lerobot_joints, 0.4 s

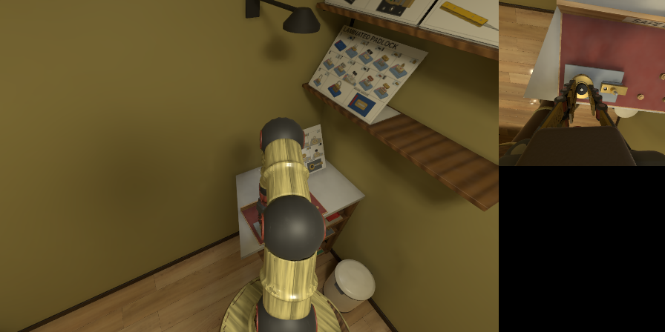R joints 51 28 46 89 0 17 -37, 345 -384 80, 0 0 -100, -23 -97 0, 24. Torso joints 410. Base. Camera 27 123 1084, 45 -54 -71, -77 -64 0
{"j1.pos": 50.7, "j2.pos": 27.8, "j3.pos": 46.0, "j4.pos": 88.8, "j5.pos": -0.1, "j6.pos": 17.4, "j7.pos": -37.3, "grip.pos": 18, "t1.pos": 410.0, "forward.pos": 0.0, "left.pos": 0.0, "turn_left.pos": 0.0}

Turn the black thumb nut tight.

{"j1.pos": 50.7, "j2.pos": 27.9, "j3.pos": 46.1, "j4.pos": 88.7, "j5.pos": 0.1, "j6.pos": 17.3, "j7.pos": 11.7, "grip.pos": 11, "t1.pos": 409.9, "forward.pos": 0.2, "left.pos": 0.0, "turn_left.pos": 0.0}
